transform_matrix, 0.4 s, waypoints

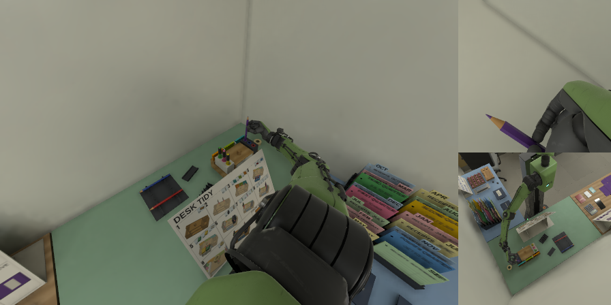R 487 -636 206, 83 56 2, 56 -83 0, 0, tips 18 35 106, 19 55 108, 7 44 65, -10 42 57. Base. Head -49 46. Camera 103 -61 704, 46 -52 -72, -75 -66 0
matrix: -0.013 0.562 0.827 0.487 -0.010 -0.827 0.562 -0.636 1.000 -0.001 0.016 0.206; gripper: 0.000; thumb: 0.018 0.035 0.106; index: 0.019 0.055 0.108; middle: 0.007 0.044 0.065; ring: -0.010 0.042 0.057
base: 0.000 0.000 0.000
head: -0.851 0.800

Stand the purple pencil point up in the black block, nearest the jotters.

matrix: -0.013 0.563 0.826 0.487 -0.010 -0.826 0.563 -0.636 1.000 -0.001 0.016 0.173; thumb: 0.018 0.039 0.104; index: 0.020 0.051 0.105; middle: 0.007 0.044 0.064
